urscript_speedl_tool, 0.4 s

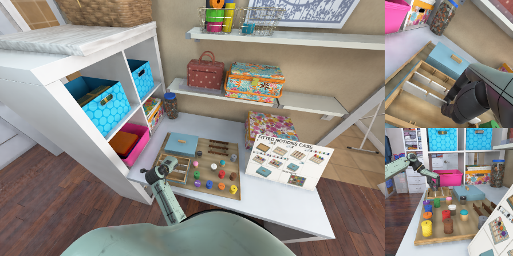R -148 809 404, 3 100 9, 34 -10 94, 0, tips 20 45 148, 22 64 150, 8 52 83, -13 49 74. Base. Head 33 46. Camera 877, 0 72 70, 100 0 0

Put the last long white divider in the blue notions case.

speedl(in_tool([0.000, -0.006, 0.012, -0.06, -0.03, 0.00]), a=5)
rq_move(255)
set_thumb([0.005, 0.045, -0.018])
set_index([0.008, -0.045, -0.021])
set_middle([0.000, 0.002, -0.004])
set_ring([0.000, 0.000, -0.007])
set_base([0.000, 0.000, 0.000])
set_head([0.00, 0.00])
